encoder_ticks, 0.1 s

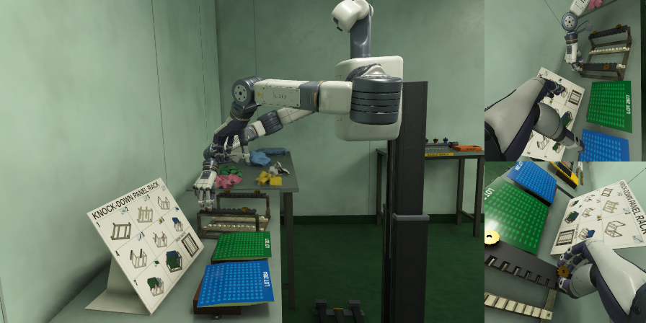R joints 68 14 -91 56 101 -43 -45, 619 19 951, 0 -1 -100, 25 97 -1, 14, tips 12 33 123, 27 63 125, 3 62 125, -10 40 60, -21 40 54. L joints 55 77 -51 116 96 -61 -17, 476 294 1174, 0 -1 -100, -64 77 -1, 96, tips 15 12 123, 21 -106 124, 4 -106 125, -13 -107 122, -28 -104 102. Torso joints 873. Base. Camera 357 1312 1336, 10 -98 -16, -99 -9 -5
2818,2204,1011,2689,3201,1555,1534,14,12,33,123,27,63,125,3,62,125,-10,40,60,-21,40,54,2672,2929,1465,3364,3135,1355,1857,96,15,12,123,21,-106,124,4,-106,125,-13,-107,122,-28,-104,102,873,0,0,2048

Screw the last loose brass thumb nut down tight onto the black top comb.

2831,2220,978,2736,3146,1603,1670,1,19,58,113,21,47,119,6,47,119,-10,41,58,-21,41,52,2671,2930,1465,3364,3136,1355,1856,96,15,12,123,21,-106,124,4,-106,125,-13,-107,122,-28,-104,102,873,0,0,2048
